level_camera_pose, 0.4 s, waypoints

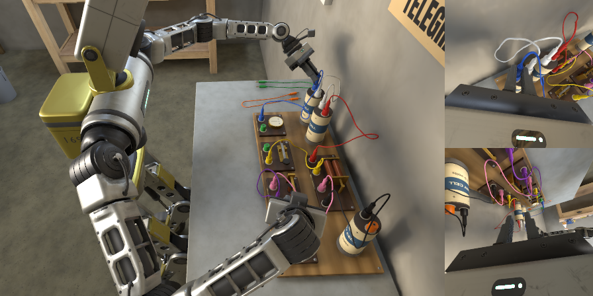R 160 586 341, 23 67 71, -95 0 30, 24. L 338 623 895, 64 58 -51, -62 1 -78, 11. Base. Camera 845, -1 75 66, 100 2 0
R540646335523567571405500530024 L584656474564558449438501422011 B500500500

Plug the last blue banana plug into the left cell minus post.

R540647335523567571405500530024 L584662473562560450437500422000
